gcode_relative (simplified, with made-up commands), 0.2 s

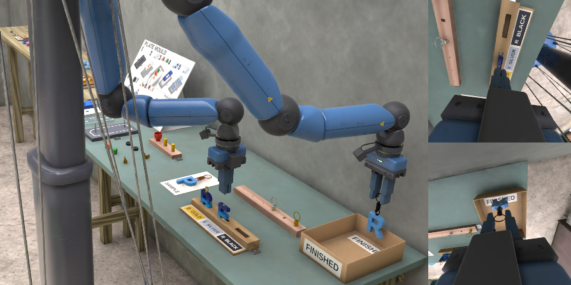R 608 -350 156, 0 0 -100, -1 -100 0, 26. L 321 -57 120, 0 0 -100, -100 2 0, 2. Base. Camera -550 -1223 860, 53 75 -38, 83 -56 5

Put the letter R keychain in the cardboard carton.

T1 G91 G1 X-0.2 Y0.0 Z-22.5 A0.0 B0.0 C0.0 S24.4
T2 G91 G1 X0.0 Y0.0 Z0.0 A0.0 B0.0 C0.0 S0.2
